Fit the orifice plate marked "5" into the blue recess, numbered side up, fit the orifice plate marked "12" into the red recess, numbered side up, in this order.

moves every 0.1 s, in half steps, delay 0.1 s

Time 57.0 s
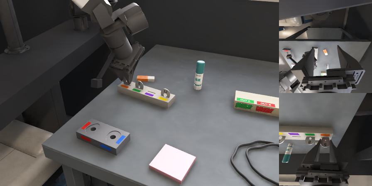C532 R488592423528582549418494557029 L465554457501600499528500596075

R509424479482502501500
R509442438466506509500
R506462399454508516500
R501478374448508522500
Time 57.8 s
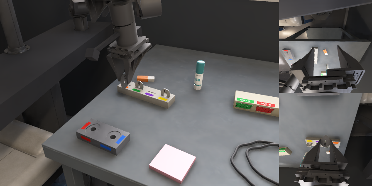C532 R488581394513599508421506561029 L465554457501600499528500596075

R490518366455494534500
R490520382463492532500
R487524398468492529500
R488528415473492526500
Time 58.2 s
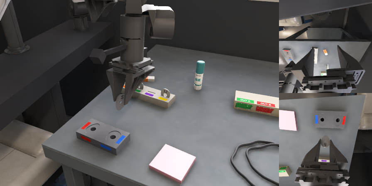C532 R486584372495598483418505556029 L465554457501600499528500596075

R487532432478494521500
R486534450485496518500
R487534464490498510500
R492524477494498506500
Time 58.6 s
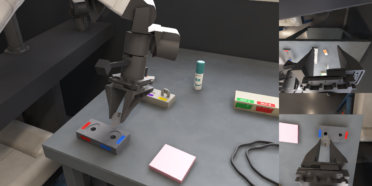C532 R484589362484595472415502553029 L465554457501600499528500596075

hold
hold
hold
R489520488498498505500
R488528482498496505500
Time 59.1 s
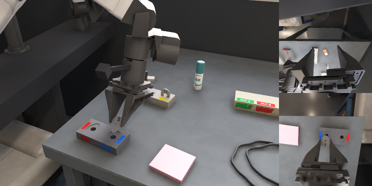C532 R484590361485594471415503553029 L465554457501600499528500596075

R486530483499494507500
R487530484
R489530488500494504500
R490532490498496501500
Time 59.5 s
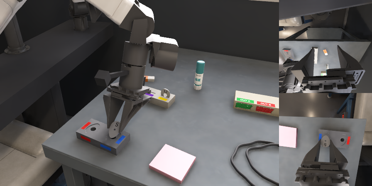C532 R483593359484594471414501551029 L465554457501600499528500596075

R490526490
R489518488497500504500
R490512485
R489510483
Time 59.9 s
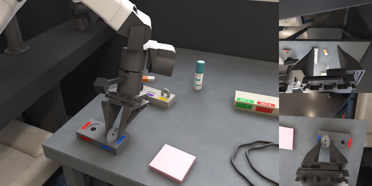C532 R482596359484594471413501550029 L466554457501600499528500596075

R489510483
hold
R489508483497502504500
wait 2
R489508481495500503500
R488506479
hold
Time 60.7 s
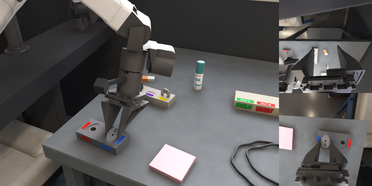C532 R482596359484594470413501549029 L466554457501600499528500596075

R488506479494502506500
hold
hold
R490506478493502504513
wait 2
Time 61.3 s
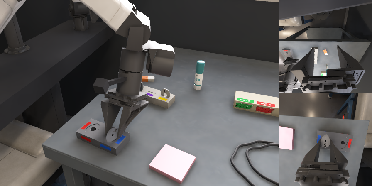C532 R481596358484594470413501549040 L466554457501600499528500596075

hold
hold
hold
R497480495502500499510
R507454501508502493500
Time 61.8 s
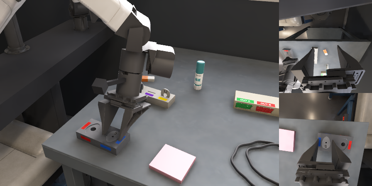C532 R481596357484594469413502550042 L466554457501600499528500596075

R522434520521508484500
R546424543532512471500
R575428575544512460500
R593440599551510456500
